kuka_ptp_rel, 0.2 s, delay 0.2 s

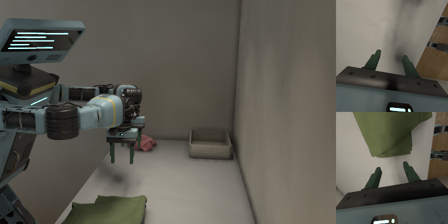R joints 113 25 -90 95 92 -90 -21, 496 -89 197, 0 1 -100, -100 -1 0, 60. L joints 103 36 -78 100 -92 94 -26, 494 141 195, 0 -10 -99, -100 1 0, 60. Torso joints 453. Base. Camera 747 -1550 682, -6 98 -20, 100 6 3

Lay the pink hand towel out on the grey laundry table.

R: PTP_REL {A1 0.05, A2 -0.14, A3 -0.01, A4 0.02, A5 0.00, A6 -0.05, A7 0.16}
L: PTP_REL {A1 -0.03, A2 0.21, A3 0.04, A4 0.18, A5 0.02, A6 -0.04, A7 -0.03}
SET_base({forward -0.8, left 35.5, turn_left -0.01})
